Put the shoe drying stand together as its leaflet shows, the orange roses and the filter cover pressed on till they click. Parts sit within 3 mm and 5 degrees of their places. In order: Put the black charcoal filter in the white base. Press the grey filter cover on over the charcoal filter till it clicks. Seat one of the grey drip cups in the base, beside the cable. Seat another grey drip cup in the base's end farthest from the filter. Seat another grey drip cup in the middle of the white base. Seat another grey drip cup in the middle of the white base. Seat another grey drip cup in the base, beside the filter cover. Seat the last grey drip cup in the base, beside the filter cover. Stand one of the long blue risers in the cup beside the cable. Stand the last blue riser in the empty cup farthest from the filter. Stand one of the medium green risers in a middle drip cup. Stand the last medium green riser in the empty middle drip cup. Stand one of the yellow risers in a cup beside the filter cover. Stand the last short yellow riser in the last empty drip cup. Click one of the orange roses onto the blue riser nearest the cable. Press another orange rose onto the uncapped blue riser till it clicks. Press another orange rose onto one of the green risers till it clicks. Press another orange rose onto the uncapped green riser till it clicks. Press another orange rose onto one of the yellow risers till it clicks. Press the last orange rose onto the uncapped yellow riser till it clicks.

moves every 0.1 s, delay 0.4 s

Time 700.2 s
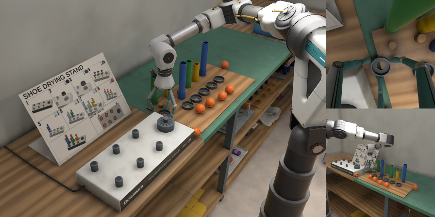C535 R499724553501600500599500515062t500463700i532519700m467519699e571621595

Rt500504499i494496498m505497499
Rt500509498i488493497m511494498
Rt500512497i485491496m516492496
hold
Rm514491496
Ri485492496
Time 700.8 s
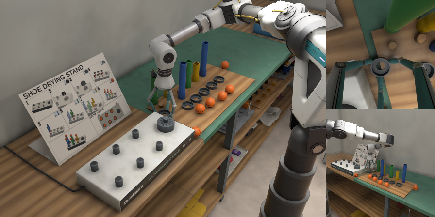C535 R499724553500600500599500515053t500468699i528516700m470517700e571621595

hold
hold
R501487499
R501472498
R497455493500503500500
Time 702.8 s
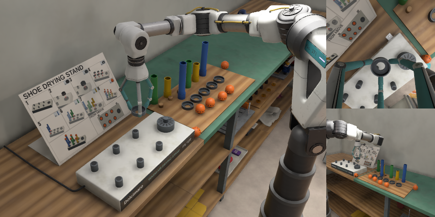C535 R470690508501600499591499459052t500469699i527516700m470517699e534626569

R464499438500521501500
R464502438500521501500
R464505438500521501500
R465510440500520501500
R470521446500518502500
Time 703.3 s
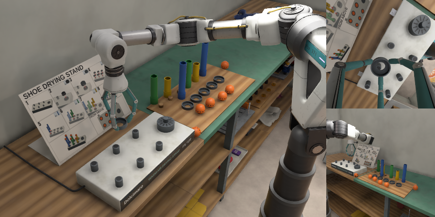C535 R454687484501600499575498434052t500469699i527516700m470517699e518626544

R475531456500515502500
R484537471500510502500
R492534485
R498524495500502501500
hold
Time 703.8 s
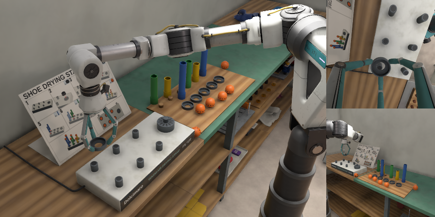C535 R439693461501600499554498416052t500469699i527516700m470517699e510624515

hold
hold
R501501499
hold
hold
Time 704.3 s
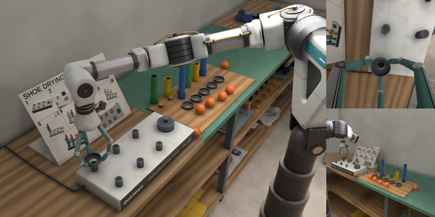C535 R437702457500600499550499414052t500469699i527516700m470517699e511626509

R502500499
hold
R504502499
R504504499501500501500
R503506499
R502506499
R502507499500500500500
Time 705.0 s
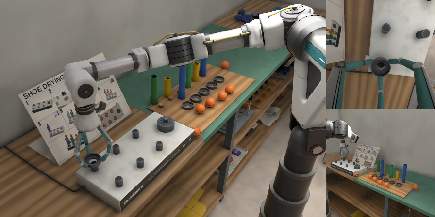C535 R437702457500600499550499414052t500469699i527516700m470517699e511626509

R502507499
R501508499
R501508499
R501508499
R502507499
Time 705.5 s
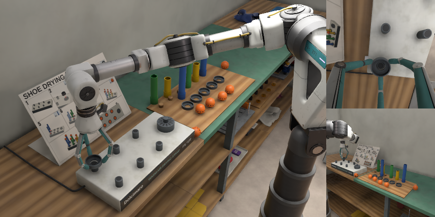C535 R437704457500600499550500414052t500469699i527516700m470517699e511628509

R502507499
R502508499
R502508499
R501508500
R501508500
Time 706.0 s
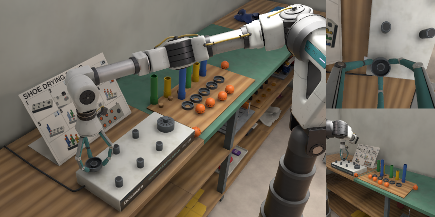C535 R437707457500600499550500414052t500469699i527516700m470517699e511629508

R501508499
R502508499
R502507499
R502507499
R502508500
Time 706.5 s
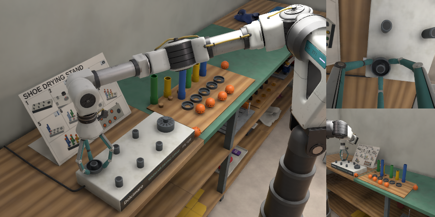C535 R437711457500600499550499414052t500468699i527516700m470517699e512630507

R501500499
R501500500
hold
hold
hold
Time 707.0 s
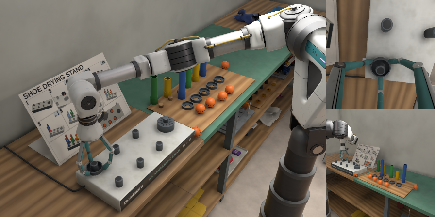C535 R437712457499600499550500414052t500468699i527516699m471517699e512630507

hold
Rt500508499i489494498m512494498
Rt500503499i496498499m505498499
Rt500499500i501500500m499500500
Rt500499500i501500500m499500500
Rt500498500i501501500m499501500
Rt500498500i502501500m498501500
Rt500495500i505503500m496502500
Rt500493500i509505500m494503500
Ri509505500m496502500
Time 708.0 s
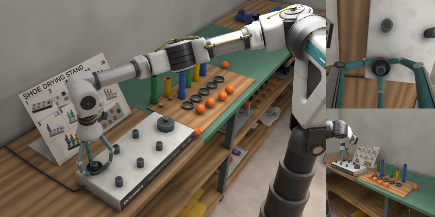C535 R437712457500600499550500414056t500466699i529517699m469518699e512630507

Rt500496500i507504500
Ri502501500
Ri499499500
Ri498498500
Ri498499500
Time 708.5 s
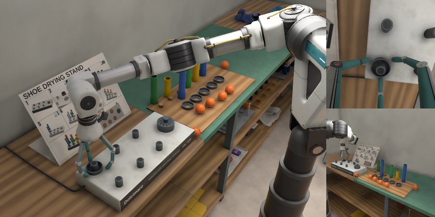C535 R437712457500600499550500414073t500459699i539522699m463521699e512630507

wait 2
R502487499t500494500i504502500m495503500
R503472500
R506456504500501500500i504502500
R513451512500503500500
R525456524500505500500
R537465536500507500500
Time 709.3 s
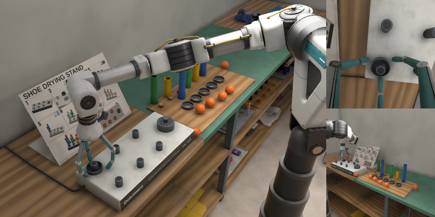C535 R437709457500600499550500414080t500453699i540523699m460523699e511629508

R546476545500508499500
R550481549500508499500
R551484550500509499500
R551485550500509499500
R551487550500509498500
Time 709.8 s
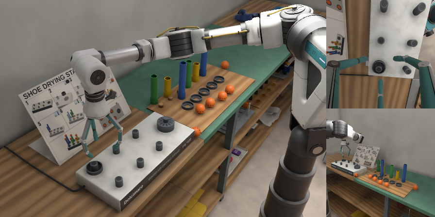C535 R447692467498600499544500410083t500452699i541524699m459524699e513627528

R551488551500509498500
R550490551500509498500
R550491552501509499500
R550493552500509499500
R549494553500510499500
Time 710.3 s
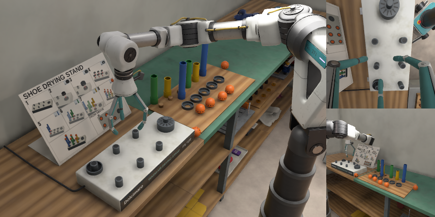C535 R468686487498600499533500406083t500452699i541524699m459524699e525629555

R549496553500510498500
R549497553500509498500
R548498553501509499500
R548500554501509499500
R548500554500509499500
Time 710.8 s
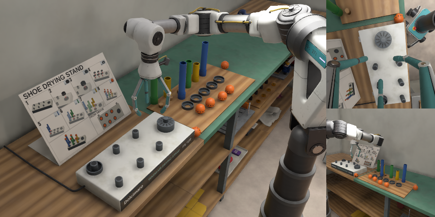C535 R488683509498600499520499402083t500452699i541524699m459524699e543626578

R547502555500509499500
R547502555500509499500
R546503555500509499500
R546504555500509499500
R545506555500509500500
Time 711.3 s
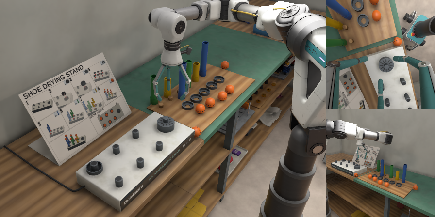C535 R508682531499600499507499400083t500452699i541524699m459524699e569615596

R544507556500509500500
R543508556500509500500e565445496
R542509557500510500500e559453491
R541510558500510500500e554460488
R540512559500509500500e549466487
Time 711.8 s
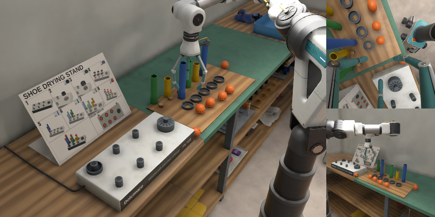C535 R527684554499600500494500400083t500452699i541524699m459524699e599592602

R539513559500509500500e543474487
R538515560500509500500
R536517560501509500500
R534518561501509500500
R533520561501509500500
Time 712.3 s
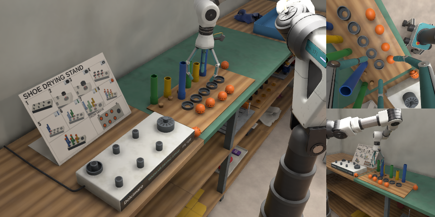C535 R543688578500600499481499402083t500452699i541524699m459524699e621575598

R532521561501510500500e516505497
R531521561500510500500e513511500
R530522560500509500500e510515502
R530524559501509500500e505517504
R527532553501508500500e499522507
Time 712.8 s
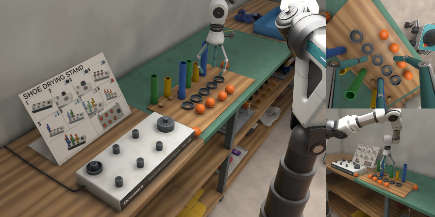C535 R558696603500600500468500405083t500452699i541524699m459524699e631571594

R522539543501507500500e492527510
R515542528e486527511
R507537515e487523509
R502525505
hold
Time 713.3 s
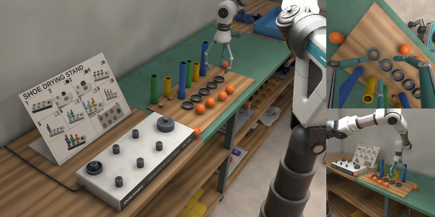C535 R570707626500600499457499410083t500452699i541524699m459524699e633578595

hold
hold
hold
hold
hold
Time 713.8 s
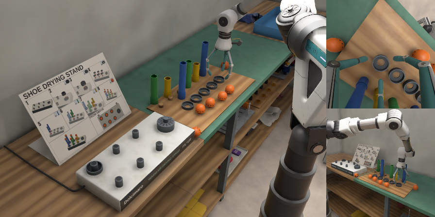C535 R572717630500600500455499411083t500452699i541524699m459524699e630583597

R499500498
hold
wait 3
R500509498t500505500i496498500m504498500
R500517498500500499500
R500522498t500505500i496498500m504498500
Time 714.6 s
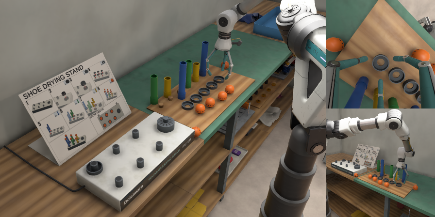C535 R572717630500600500455500411083t500452699i541524699m459524699e630583597

R499520499t500505500i496498500m504498500
R500513499i496498500m504498500
Rt500504500i496498500m504498500
Rt500504500i496497500m504498500
Rt500504500i496497500m504498500
Rt500504500i496497500m504498500
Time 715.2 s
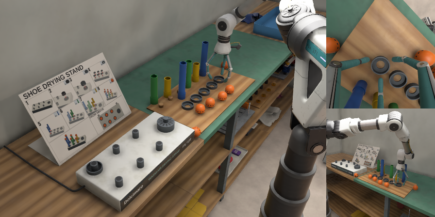C535 R572723630501600500455500410070t500459699i536521699m464521699e626586599

Rt500504500i496498500m504498500
Rt500504500i496498500m504497500
Rt500504500i499500500m499500500
Rt500503500i495497499m504497499
Rt500506499i490494498m510494498
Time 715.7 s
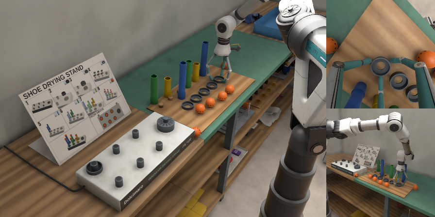C535 R572724630500600500455500410057t500465699i530517699m470518699e626587599

Rt500509498i485490496m516491496
Ri486492496
Rt500510498m514493497
hold
hold
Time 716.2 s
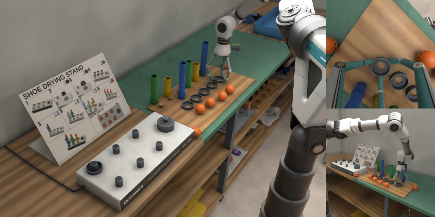C535 R572724630500600500455500410053t500468699i529516699m471517699e626586599

R500487498
R499474497
R495462489501498500500e513485494
R489458477500496500500
R480463462500493500500
R473469451500491500500
R468476443500489500500e491491500
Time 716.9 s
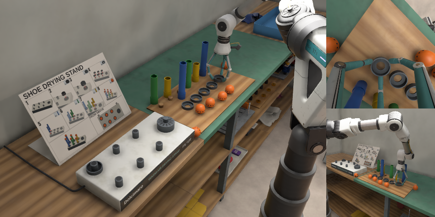C535 R571719630500600500455500411052t500468699i528516699m471517699e629583598

R467478441500488500500e489495501
R467479439500488500500e486499503
R467480439500488500500e483502504
R466481438500488500500e480506506
R467482438499488499500
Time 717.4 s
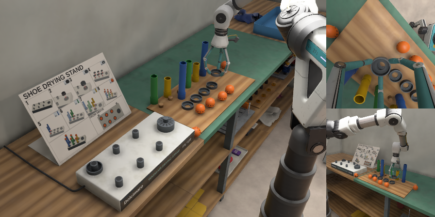C535 R562706613500600501466501406052t500468699i528516699m471517699e629576596

R467483438499488499500
R467484439499488500500
R466486438500488500500
R466487438500488500500
R466488437500488500500
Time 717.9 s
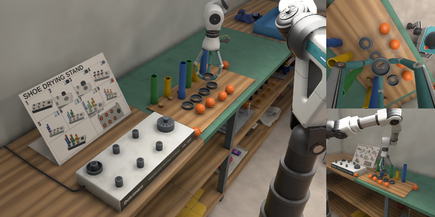C535 R548697589500600501482501402052t500468699i528516699m471517699e621577598

R466489437500488500500i486493497m515494497
R466489437500488500500
R467490437500488500500
R467491437500488500500
R467492437500488500500
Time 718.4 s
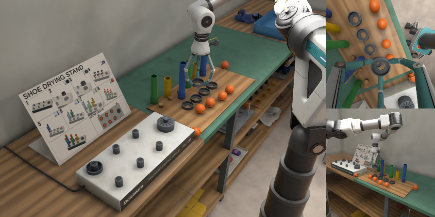C535 R533692564500600501499501400052t500468699i528516699m471517699e604589602

R466493437500489501500
R466493437500489501500e435543474
R466494437500489501500e435537468
R467495436500488500500e435530463
R467496436500488501500i485494496m514493497e438527458
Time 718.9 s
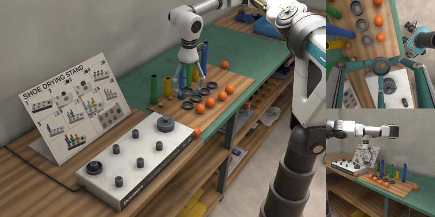C535 R518688539501600500516500401052t500468699i529516699m472517699e578609599

R467497436500488501500e441523454
R467497437500488501500
R467498437500488501500
R467500437500488501500
R467501437500488501500
